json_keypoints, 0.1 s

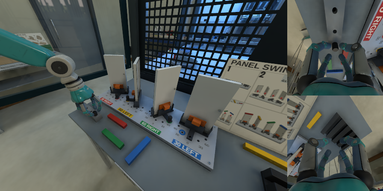R 344 -328 217, 0 0 -100, -98 21 0, 36, tips 0 -24 123, 25 0 123, 0 25 123, -25 0 123. L 342 383 54, 5 -21 -98, 83 55 -7, 32, tips 0 23 123, 22 0 123, 0 -22 123, -23 0 123. Base. Head 25 37. Camera 155 37 376, 73 34 -60, 42 -91 0
{"right": {"points": [344.7, -328.5, 336.9, 371.9, -334.3, 216.8, 317.0, -322.6, 217.0], "thumb": [0.0, -24.5, 123.1], "index": [24.8, 0.0, 122.9], "middle": [0.0, 25.0, 122.9], "ring": [-24.9, 0.0, 123.3]}, "left": {"points": [336.3, 407.9, 170.8, 363.8, 397.3, 51.6, 320.8, 368.7, 55.5], "thumb": [0.0, 22.8, 123.1], "index": [22.3, 0.0, 122.9], "middle": [0.0, -22.5, 122.8], "ring": [-22.8, 0.0, 122.7]}, "base": [0.0, 0.0, 0.000], "head": [0.437, 0.638]}

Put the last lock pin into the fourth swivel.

{"right": {"points": [344.9, -328.5, 336.9, 372.2, -334.3, 216.8, 316.8, -322.5, 217.0], "thumb": [0.0, -24.1, 122.4], "index": [25.3, 0.0, 123.6], "ring": [-25.5, 0.0, 123.2]}, "left": {"points": [336.7, 407.7, 157.6, 364.5, 397.3, 38.4, 321.3, 368.6, 42.2], "index": [22.5, 0.0, 122.9], "middle": [0.0, -22.6, 122.8], "ring": [-23.0, 0.0, 122.7]}}
